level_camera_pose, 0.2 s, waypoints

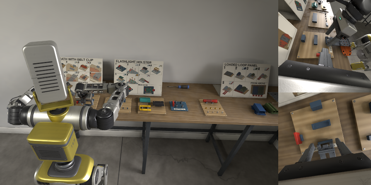R -371 885 1015, 1 94 34, 100 0 -3, 70. L -480 829 1056, 81 56 -17, -21 0 -98, 0. Base. Camera 916, 2 60 80, 100 -4 0
R407721504501594534600500497070 L380707514581556483479500402000 B500500500

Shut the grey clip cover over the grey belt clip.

R407721503501594534600500497070
